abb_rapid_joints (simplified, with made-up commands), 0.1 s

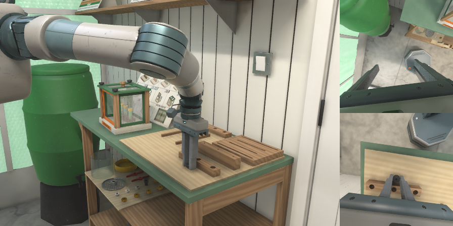R joints 100 98 -125 115 -102 68 46, 346 -589 22, 0 0 -100, 43 90 0, 24. L joints 110 78 -83 128 -70 108 -127, 397 418 339, 0 0 -100, 0 -100 0, 128. Torso joints 784. Base. Camera -484 -1012 456, 83 50 -26, 52 -86 0
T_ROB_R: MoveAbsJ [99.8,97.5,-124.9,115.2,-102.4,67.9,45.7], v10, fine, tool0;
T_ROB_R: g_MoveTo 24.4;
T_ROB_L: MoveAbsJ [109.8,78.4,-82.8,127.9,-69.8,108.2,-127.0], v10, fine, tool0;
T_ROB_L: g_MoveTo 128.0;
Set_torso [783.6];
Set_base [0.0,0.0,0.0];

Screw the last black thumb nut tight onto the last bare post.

T_ROB_R: MoveAbsJ [100.0,97.9,-124.3,115.6,-102.2,68.9,45.6], v30, fine, tool0;
T_ROB_R: g_MoveTo 0.0;
